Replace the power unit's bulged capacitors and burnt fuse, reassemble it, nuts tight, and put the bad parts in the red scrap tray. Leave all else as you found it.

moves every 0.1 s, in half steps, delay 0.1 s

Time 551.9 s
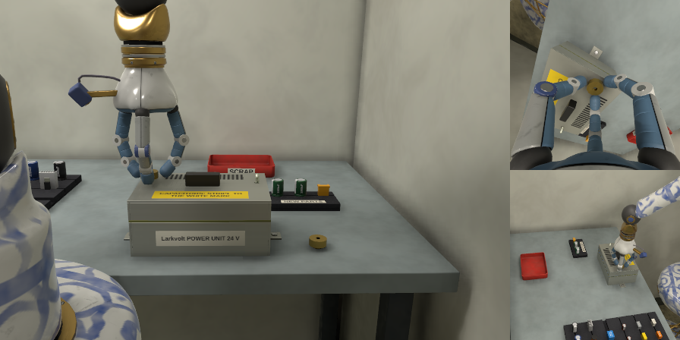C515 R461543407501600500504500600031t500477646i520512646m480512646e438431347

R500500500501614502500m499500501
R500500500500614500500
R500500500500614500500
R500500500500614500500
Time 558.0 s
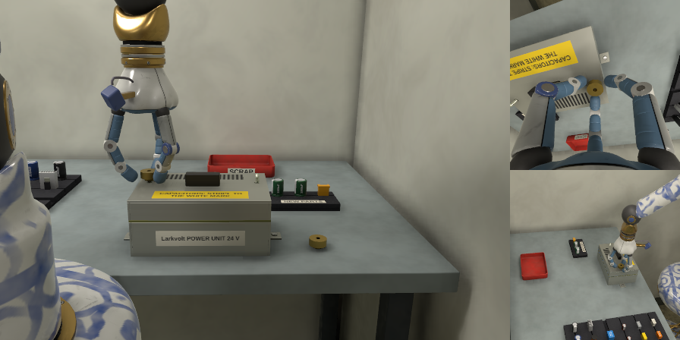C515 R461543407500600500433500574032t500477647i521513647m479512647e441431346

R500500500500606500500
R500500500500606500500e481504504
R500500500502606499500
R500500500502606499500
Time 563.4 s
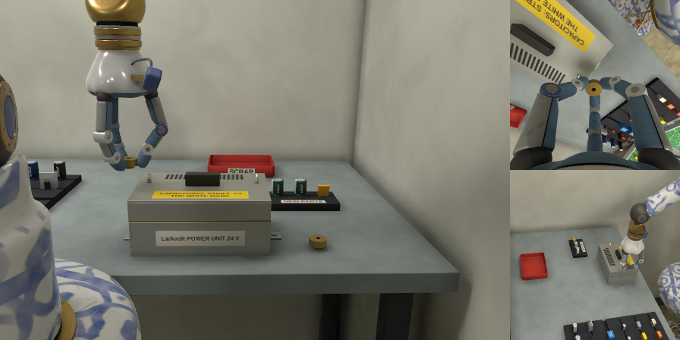C515 R453538402501600500400501493019t500481647i514508646m485508646e445428336

R458542473499602503500
R464548477498602501500
R471554482500602500500e474508528
R478558485501600502500e467510535
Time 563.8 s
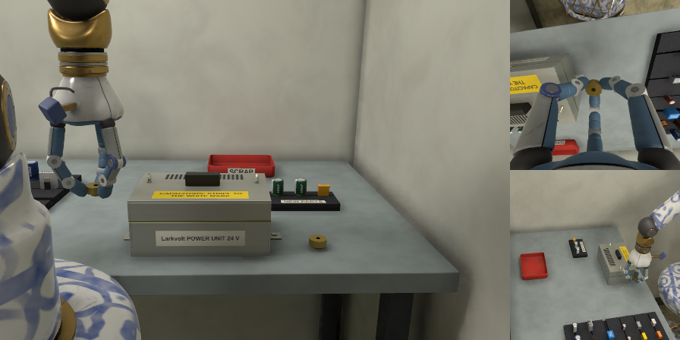C515 R443547396501600500423501564019t500481647i514508646m485508646e443428337

R485556490501596502500e468514541
R493554495500584500500
R496544497500550500500
R499532498
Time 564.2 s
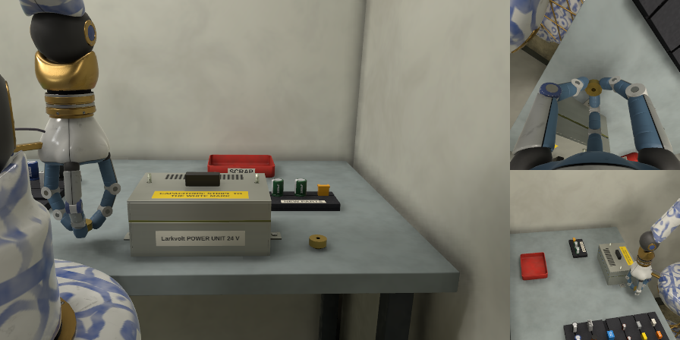C515 R440560393500600500484501599019t500481647i514508646m485508646e435431346

R502516499501502502500
Rt500512495i493491496m507492496
R500500500
Ri493491495
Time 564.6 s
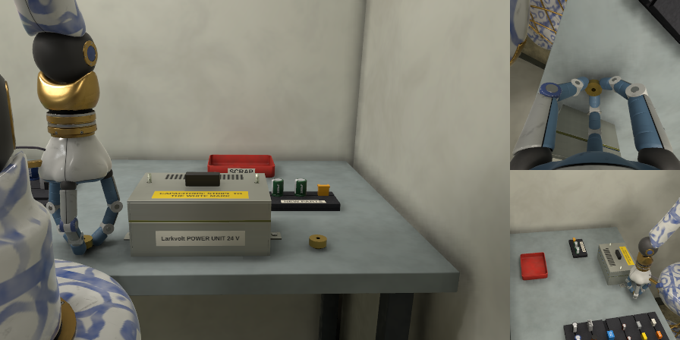C515 R440565393500600500492500600019t500481647i514508646m485508646e434433350

Ri492490494
Ri492490495
hold
hold
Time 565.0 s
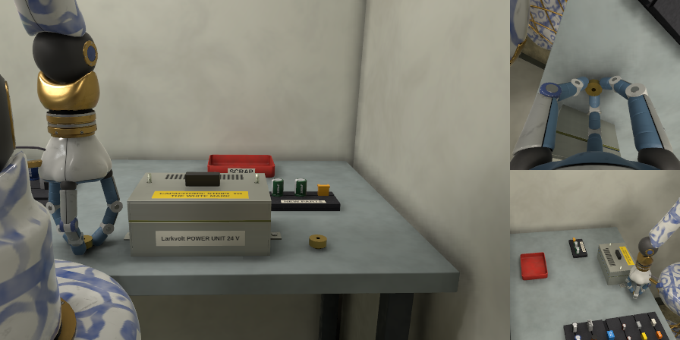C515 R440565393500600500491500600019t500481647i515508646m485508647e434433351

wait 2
Rt500511495i493492495m506493496
Rt500505498i497496498m503497498
Rt500499500i501500500m499500500
Rt500499500i501500500m499500500
Rt500498500i502500500m499500500
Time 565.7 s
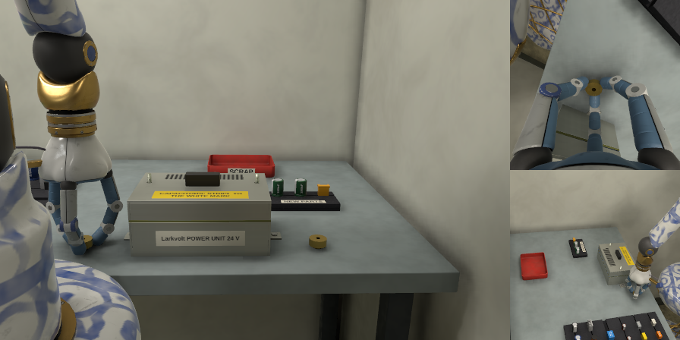C515 R440565393500600500491500600021t500480647i515509647m484509647e434433351

Rt500498500i502501500m498501500
Rt500496500i503502500m496502500
Rt500494500i505503500m494504500
Rt500494500
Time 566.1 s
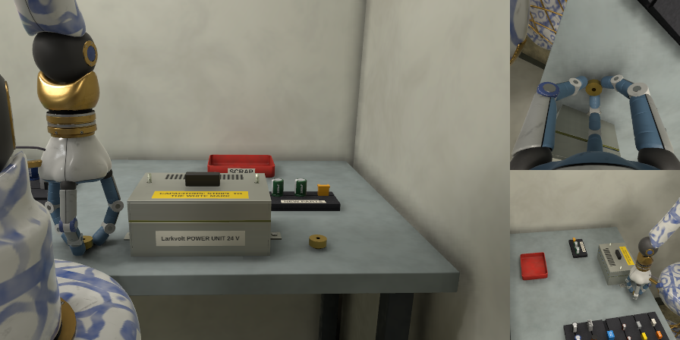C515 R440565393500600500491500600026t500478647i518510647m482510647e434433351

Ri503502500m498502500
Rt500499500
R500492500t500501500
R500478500t500502500
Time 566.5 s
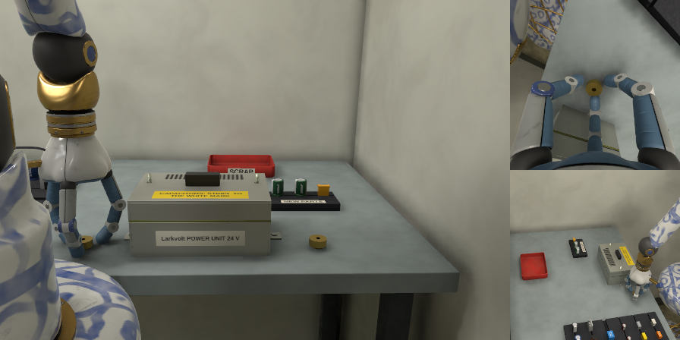C515 R440565393500600500491500600036t500472647i521512647m478513647e434433351

R505454502t500502500
R512432505500502500500
R527420508
R545416511499502498500
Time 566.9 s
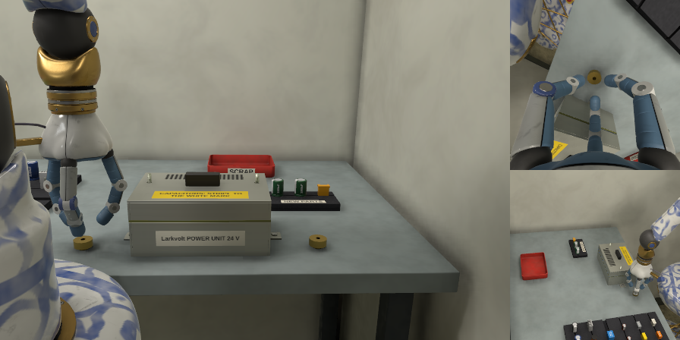C515 R441555394500600500492500600034t500475647i522512647m478513647e438430342

R563424518499502498500
R576436522
R585452526499502498500
R591464527499504498500
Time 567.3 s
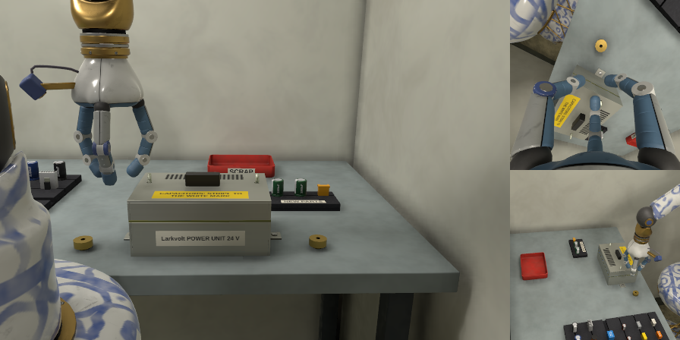C515 R454539397500600500493500600034t500475647i522512647m478513647e445428332

R594478530
R596492529
R576508522500502500500
R549520514
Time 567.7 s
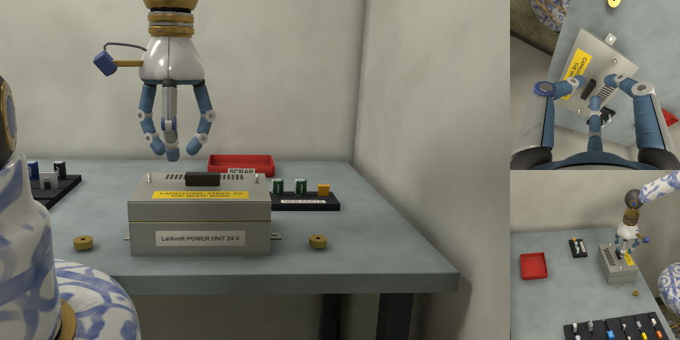C515 R474533403500600500495500600034t500475647i522512647m478513647e445429340

R524518507
R508508502501500497500
hold
hold
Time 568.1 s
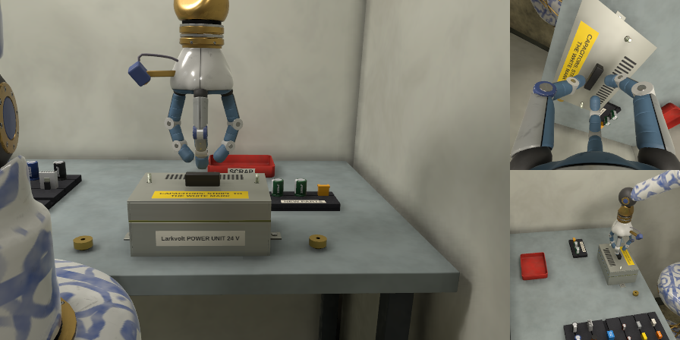C515 R481537405500600500496500600034t500475647i522512647m478513647e445431347

hold
hold
hold
R498510501
R497520502
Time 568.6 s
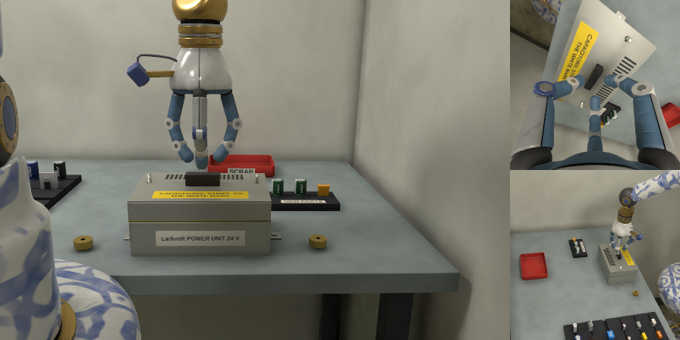C515 R481537405500600500496500600034t500475647i522512647m478513647e445431346

R498526501
R500526500
R500520500
R500514500
